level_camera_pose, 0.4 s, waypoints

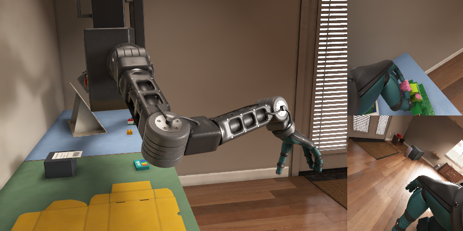R 363 408 959, 0 100 0, 97 0 25, 96, tips 15 -12 123, 21 106 124, 4 106 125, -13 107 122. L -247 337 2125, 12 99 2, 10 1 -100, 16, tips 17 -25 107, 17 -66 108, 7 -45 63, -10 -43 56. Base. Camera 1334, -1 23 97, 100 3 0
R591602490500600500597500525096t500500500i500500500m500500500r500500500 L438584781512599502510501400016t500500500i500500500m500500500r500500500 B500500500

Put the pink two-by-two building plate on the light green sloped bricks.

L436592787514599500494501400001t501488495i502513494
